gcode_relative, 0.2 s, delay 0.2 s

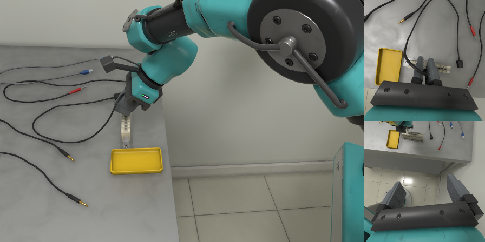R 505 -241 251, 56 40 -73, 69 -71 14, 94. L 711 23 92, 50 29 -82, 50 -87 0, 9. Camera 424 486 582, 20 -69 -70, -92 -38 11

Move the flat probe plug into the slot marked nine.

T2 G91 G1 X9.5 Y-17.4 Z-2.7 A0.0 B0.0 C0.0 S0.0
